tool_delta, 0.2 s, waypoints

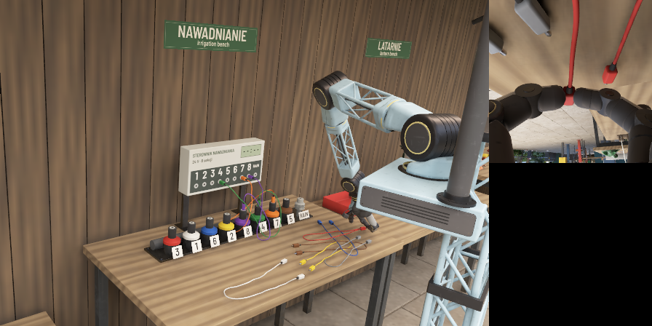R 642 828 1966, 45 86 24, -36 -7 93, 7, tips 0 -17 157, 30 104 172, 0 13 159, -30 95 176. Camera 868, 2 28 96, 100 -8 0

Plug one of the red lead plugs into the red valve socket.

R500501500500500500493t500517490i500496503m500474483r500501500
